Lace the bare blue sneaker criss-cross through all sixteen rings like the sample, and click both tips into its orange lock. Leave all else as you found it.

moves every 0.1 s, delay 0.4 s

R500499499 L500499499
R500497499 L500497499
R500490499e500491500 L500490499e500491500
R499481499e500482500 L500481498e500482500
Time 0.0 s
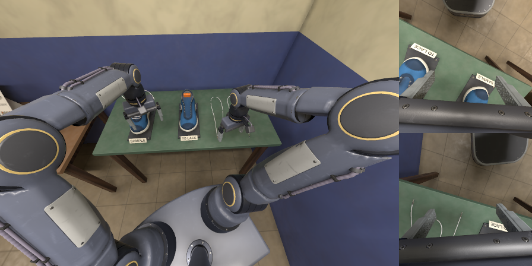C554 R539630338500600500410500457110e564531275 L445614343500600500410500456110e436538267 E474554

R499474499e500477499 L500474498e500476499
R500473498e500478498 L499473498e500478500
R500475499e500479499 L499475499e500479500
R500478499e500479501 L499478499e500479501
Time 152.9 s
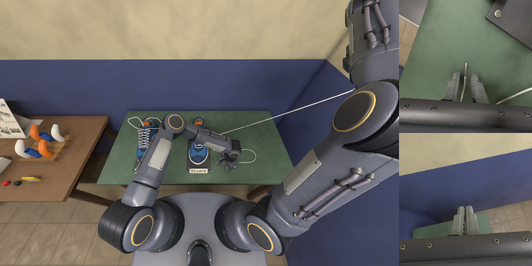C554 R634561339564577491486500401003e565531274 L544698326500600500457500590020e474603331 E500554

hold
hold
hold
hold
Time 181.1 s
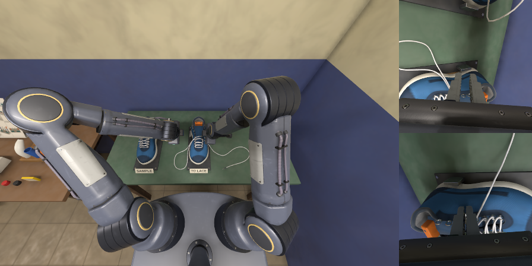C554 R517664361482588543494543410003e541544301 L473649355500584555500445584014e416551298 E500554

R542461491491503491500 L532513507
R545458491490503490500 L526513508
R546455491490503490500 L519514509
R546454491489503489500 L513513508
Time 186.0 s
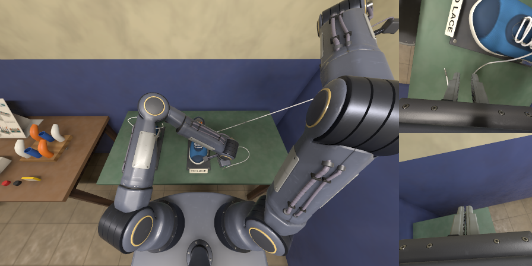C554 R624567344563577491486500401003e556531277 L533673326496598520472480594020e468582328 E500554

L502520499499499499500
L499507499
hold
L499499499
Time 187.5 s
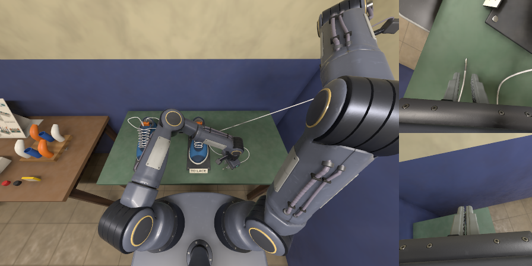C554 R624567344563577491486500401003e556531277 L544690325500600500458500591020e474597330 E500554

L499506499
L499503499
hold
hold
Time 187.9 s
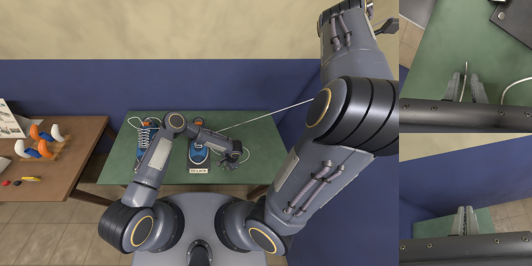C554 R624567344563577491486500401003e556531277 L544697325500600500457500590020e476601330 E500554

L499499499500500500480
hold
hold
hold
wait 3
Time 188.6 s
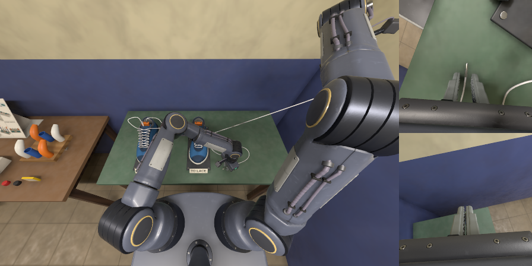C554 R624567344563577491486500401003e556531277 L544698325500600500457500590012e476602330 E500554

hold
L497478504500501499500e489491502
L493457508500502499500
L488449511501506499500
L484453511501512498500
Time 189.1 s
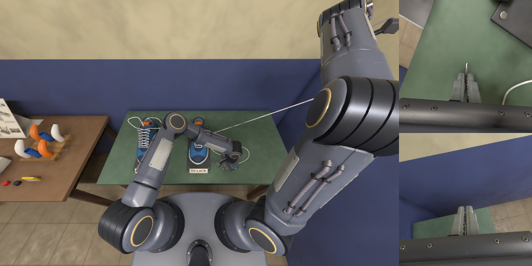C554 R624567344563577491486500401003e556531277 L544698325500600500457500590004e476602330 E500554

L479455514502519496500e463478501
L474457516502523495500e456481500
L470459517503527494500e451484498
L468462517503529494500e449487496
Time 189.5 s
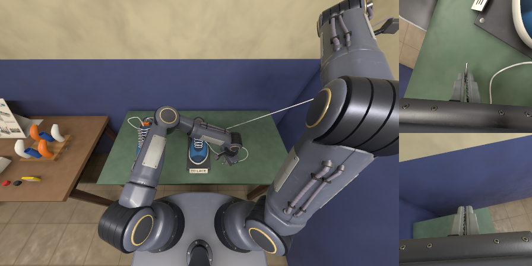C554 R624567344563577491486500401003e555531277 L539677330503600501469500595004e467591330 E500554

L467465518503527494500e449492494
L467469520503524493500e452496492
L466478524502517493500e454501491
L467487528500510493500e459508492
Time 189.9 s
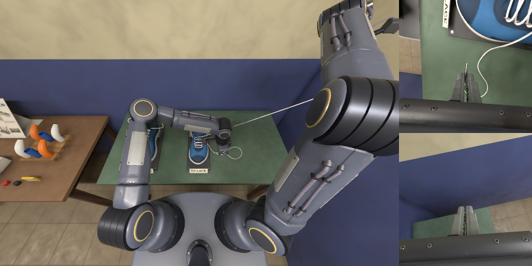C554 R624567344563577491486500401003e556531277 L529662336511599502502497600004e447584330 E500554

R499499499 L470498530499501493500e466514494
L472507531498495493500e471517495
L477513526498492495500e479517497
L482516520498493496500
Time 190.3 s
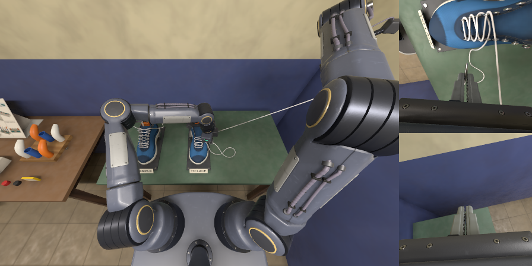C554 R624567344563577491486500401003e556531277 L514653348522597500527493596004e428583326 E500554

L489517511499495498500
L494516505
L498510500
hold
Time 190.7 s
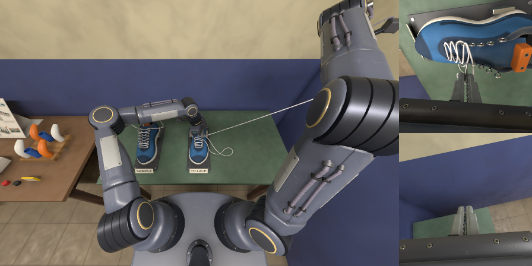C554 R624567344563577491486500401003e556531277 L506657357529596500518495598004e418590325 E500554

hold
hold
hold
L497500500500500499500
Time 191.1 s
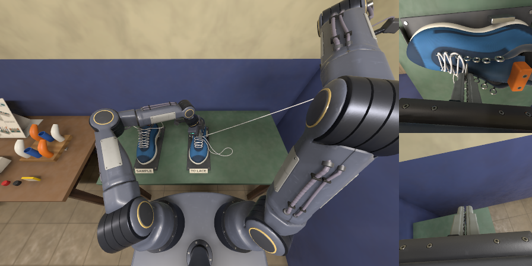C554 R624567344563577491486500401003e556531277 L504662359530596500516495599004e417592325 E500554

L495501500
L494501500
L495501500
L494502501499498502500
L493502501499497503500
L492502501498496504500
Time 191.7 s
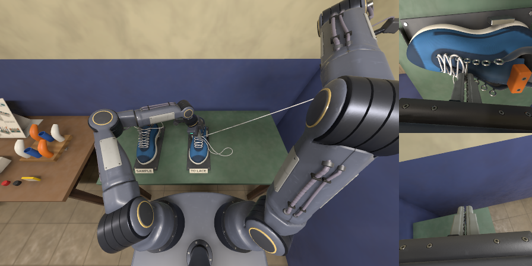C554 R624567344563577491486500401003e556531277 L503662359530595500516495599004e416593324 E500554

L493501501498496504500
L496501500
L498500499
hold
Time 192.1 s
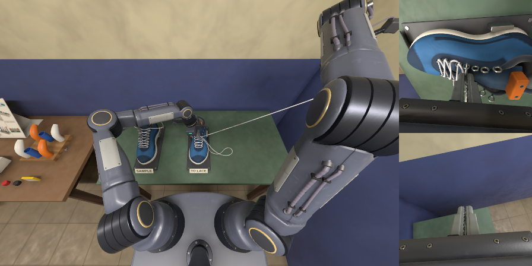C554 R624567344563577491486500401003e556531277 L500663360527596499512497599004e416592324 E500554

hold
hold
hold
L500500499
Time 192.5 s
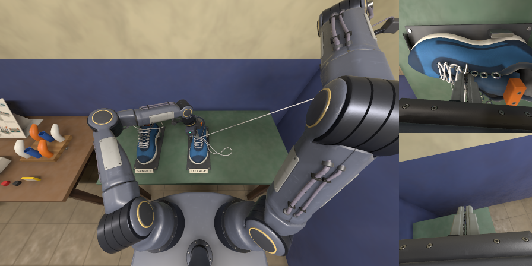C554 R624567344563577491486500401003e556531277 L499664360525597499510498599004e416592324 E500554

hold
hold
L499500499
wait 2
L500500499
L501500499500500500510
L501500499500500500509
hold
L500500499
L499499498
L499495498
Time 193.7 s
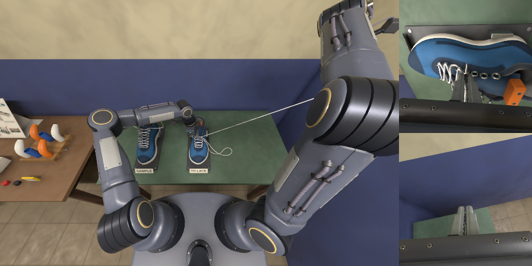C554 R624567344563577491486500401003e556531277 L499664360525597499510498599012e417592324 E500554

L499491498
L499486499
L499485499502499500500e498495498
L495491499509497500500
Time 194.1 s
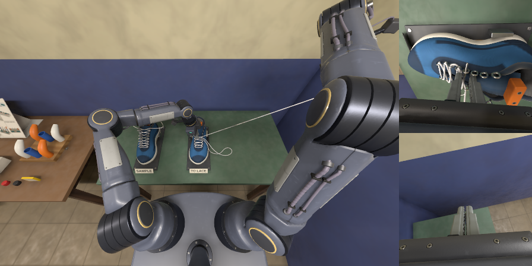C554 R624567344563577491486500401003e556531277 L499663360525597499510499599013e416591324 E500554

L489499497516494501500
L486503497519492501500
L486504497520492500500
L486504497520493500500e491483487
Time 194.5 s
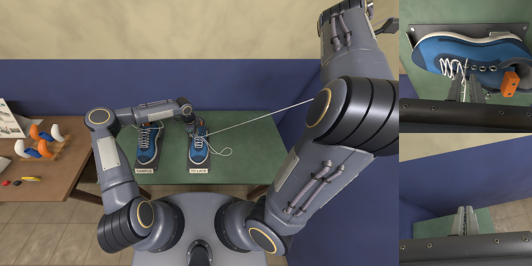C554 R624568344563577491486500401003e556531277 L497659360525597507507490599013e415588322 E500554

L487503496519493500500e494489491
L492502497512495500500
hold
hold
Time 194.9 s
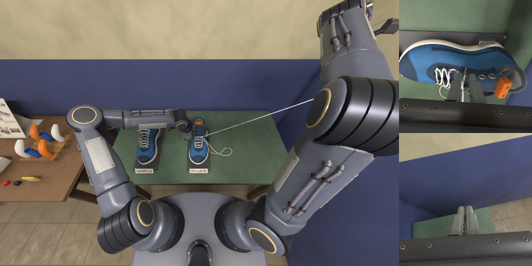C554 R624567344563577491486500401003e556531277 L492661359522592534498466594013e410579316 E500554

hold
hold
hold
L500498499
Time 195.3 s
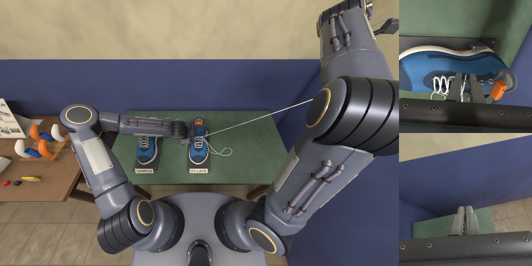C554 R624568344563577491486500401003e556531277 L490662359520588544494456590013e409578315 E500554

hold
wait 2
L501505502
L503510505
L503511505
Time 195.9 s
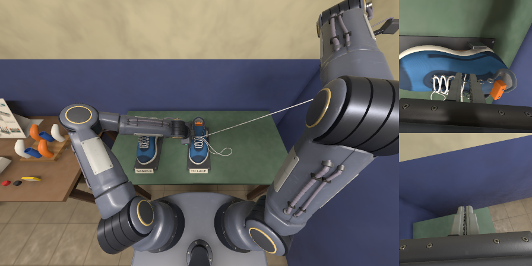C554 R624567344563577491486500401003e556531277 L490661359520588544494456590013e409578315 E500554

L502508503
L500505501
L500502501
L500501500
hold
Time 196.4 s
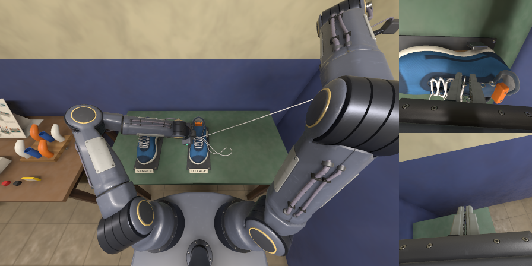C554 R624568344563577491486500401003e556531277 L491665361520588544494457590013e411581317 E500554

hold
L500499499500500500487
hold
hold
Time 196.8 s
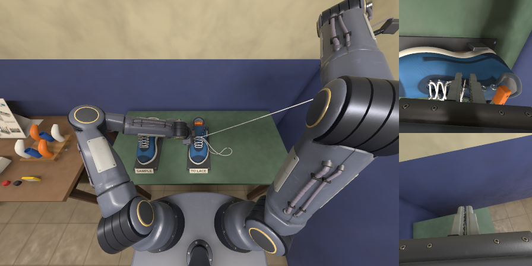C554 R624567344563577491486500401003e556531277 L491666361520588544494457590013e411582318 E500554

hold
hold
hold
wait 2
L488500498499499500500
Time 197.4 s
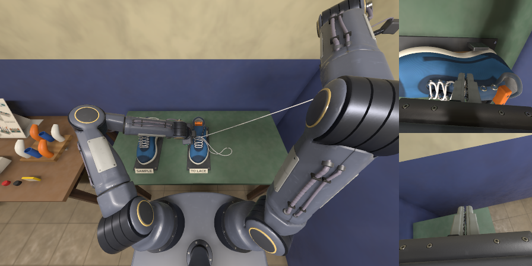C554 R624567344563577491486500401003e556531277 L491666361520588544494457590003e411582318 E500554

L476501496497497501500
L469505491492494502500
L470509487487491503500e489499492
L470513484483487505500e492503496
L469516481480485506500
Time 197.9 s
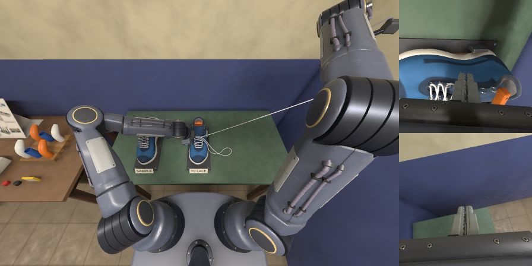C554 R624568344563577491486500401003e556531277 L487667361519588542492458591003e408580316 E500554

L467520478479485505500
L465522478481486504500
L462526478485489504500
L463527480490493503500e483514492
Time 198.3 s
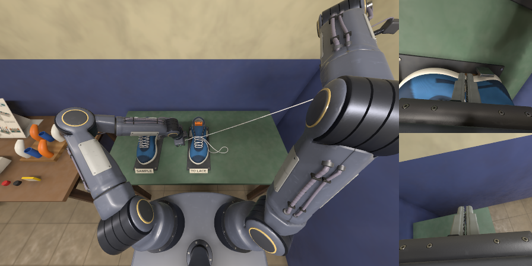C554 R624567344563577491486500401003e556531277 L474671355508597524479478595003e405580313 E500554

L467529483494496502500e482516492
L474530487e485518494
L492529495e497519504
L506527501
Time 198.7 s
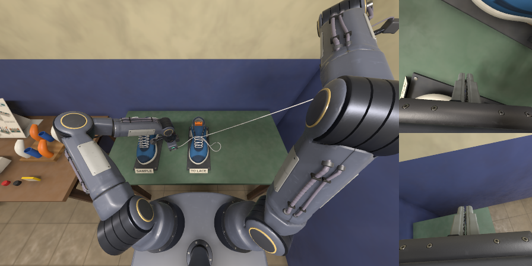C554 R624567344563577491486500401003e556531277 L459682346501600502464498593003e399585311 E500554

L508519503
L504511501500500500517
L500504499
L500501500
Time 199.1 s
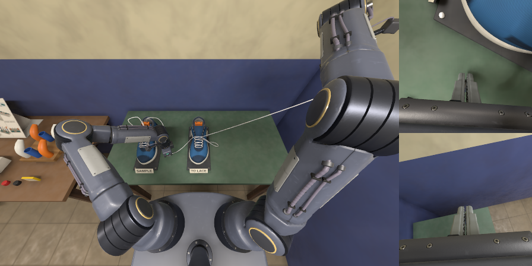C554 R624567344563577491486500401003e556531277 L454694344500600500463500593003e397592312 E500554

hold
hold
hold
L501499499
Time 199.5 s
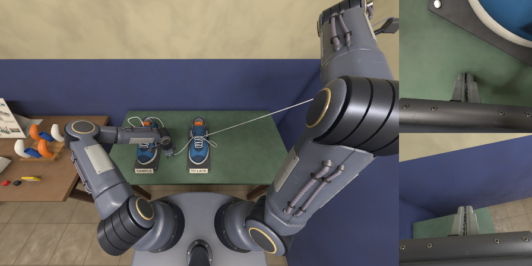C554 R624567344563577491486500401003e556531277 L455698344500600500463500593018e398595313 E500554

L507499502
L514499505
L518499506
L517499505
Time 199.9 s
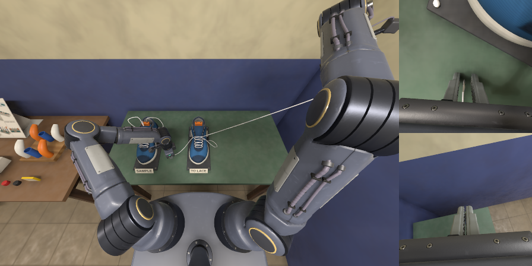C554 R624567344563577491486500401003e556531277 L455698344500600500463500593020e398595313 E500554

L510499503
hold
hold
hold
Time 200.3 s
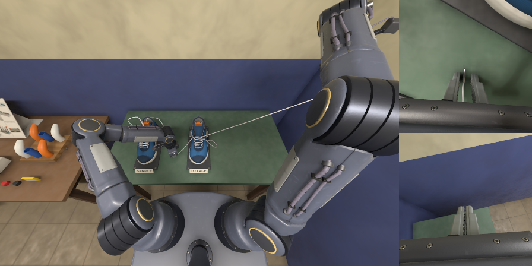C554 R624567344563577491486500401003e556531277 L461697347500600500463500593020e403596317 E500554

hold
hold
L501500498
L502501496501502500500
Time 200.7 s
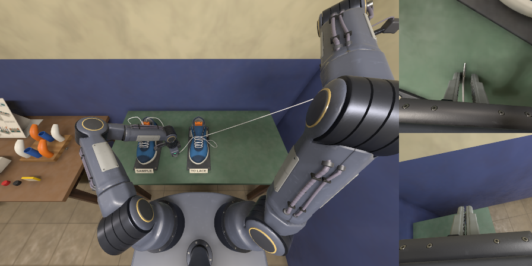C554 R624567344563577491486500401003e556531277 L462697347500600500463500593020e404596318 E500554

hold
hold
hold
L500500500500500500480
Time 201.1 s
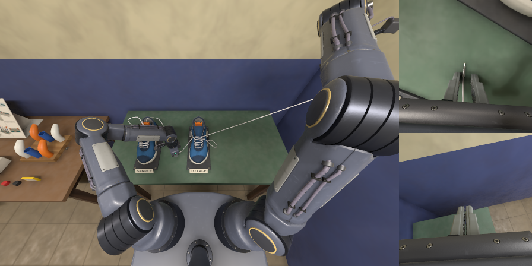C554 R624567344563577491486500401003e556531277 L463698346500600500463500593020e404596318 E500554

hold
hold
hold
hold
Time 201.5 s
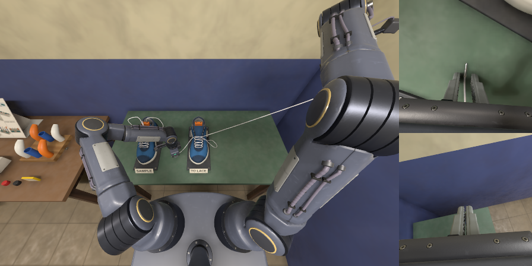C554 R624567344563577491486500401003e556531277 L463698346500600500464500593020e404596318 E500554

hold
hold
hold
L494474497e491485490
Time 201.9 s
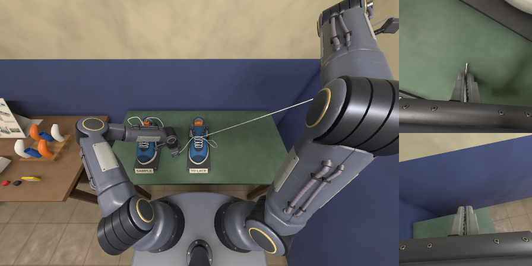C554 R624567344563577491486500401003e556531277 L463698346500600500464500593004e404596318 E500554

L487449496e485467479
L482435497500501501500e484456473
L482436497499502501500e490459473
L481436499499503503500e492461472
L480438500498504504500
L478439502498505505500
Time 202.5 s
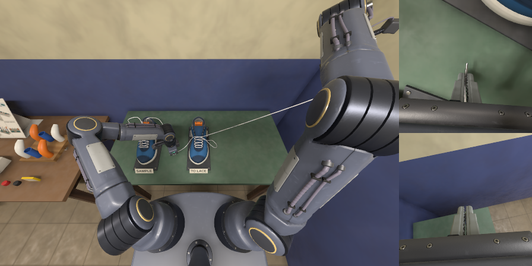C554 R624567344563577491486500401003e556531277 L459685346500600501464499593004e399585311 E500554

L477439503498506506500e502469477
L476440504498507507500e503474480
L475440506498508507500e505477482
L474440506498508508500e507478483
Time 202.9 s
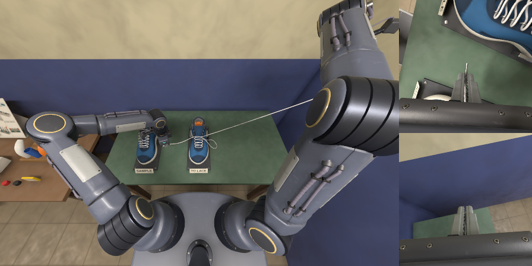C554 R624567344563577491486500401003e556531277 L450656346495600499470499595004e397569299 E500554

L473441505498508509500e509480485
L471444503498507509500e509482487
L466445502498505510500e508484487
L462449500498503512500e508485488
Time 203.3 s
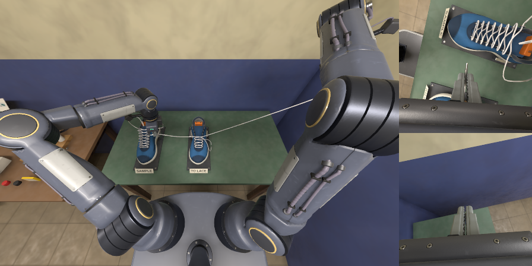C554 R624567344563577491486500401003e556531277 L441634348486599498479499598004e399559291 E500554

L460453498498502513500e512483487
L455454496498501514500e514481484
L453457494498500514500e516480483
L450459493498499515500e513484485
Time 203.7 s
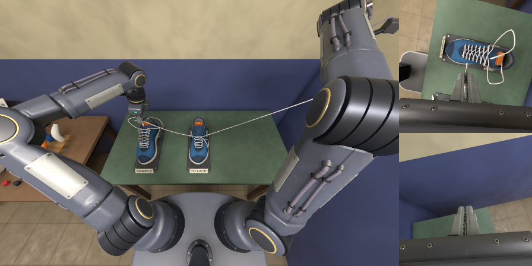C554 R624567344563577491486500401003e556531277 L427609350471596497488500599004e402552285 E500554

L451460492499499515500e511487488
L452462492499498514500e509490490
L455464492499498513500
L461469493499499510500
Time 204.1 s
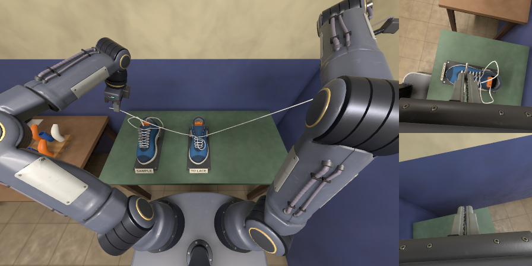C554 R624567344563577491486500401003e556531277 L407591348453588494489500599004e408544278 E500554

L467473494499500507500
L481484496
hold
hold
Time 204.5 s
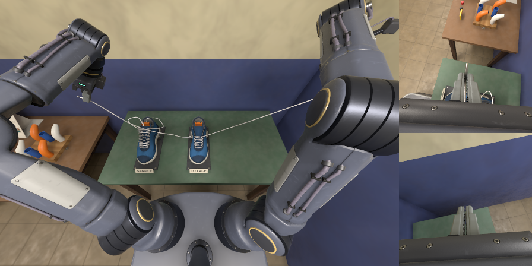C554 R624567344563577491486500401003e556531277 L388576345439579492486500599004e411541274 E500554

hold
hold
hold
R493527497503506506500 L524507498506490496500
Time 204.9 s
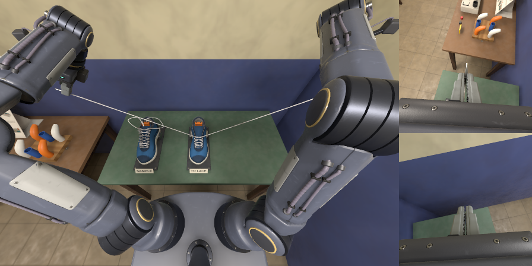C554 R624567344563577491486500401003e556531277 L384573345437577491487500599004e411540273 E500554

R486555496505512512500 L548515497511479491500e509499510
R483570495506514515500 L562519497513475489500e514496510
R482570495506514516500 L561518496512475488500e512496507
R481568495506514516500 L559517495513475488500e507498504
R481568495506514516500 L557518495513474488500
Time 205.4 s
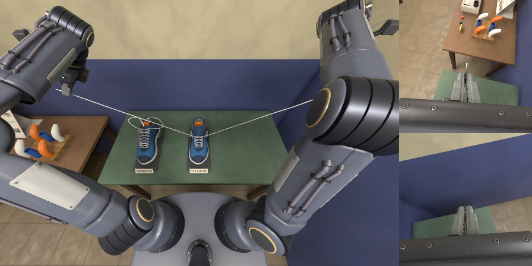C554 R622574344559580490481502402003e557531278 L390575345440580490478495597004e413540275 E500554

R481568495506514515500 L557518495513474488500
R481567495506514515500e506508518 L557518494513475488500
R480568495506514516500e507511521 L557517493514475488500
R480568496507514516500e511513522 L555517493514474488500
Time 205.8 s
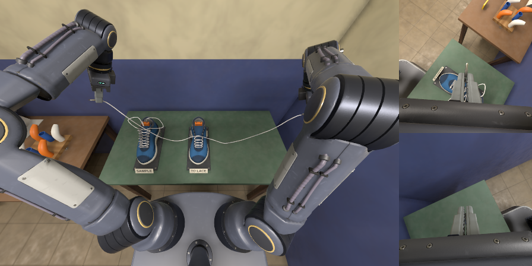C554 R615604342537592487461503408003e558533282 L414582343458590487443485581004e416539276 E500554

R480568495507515515500e515516524 L551518495513473488500
R480566495506515514500e518517524 L545519497511473490500
R479560493506517512500e518518523 L536521500508472492500
R478553491505519510500e515517519 L528523502506471495500
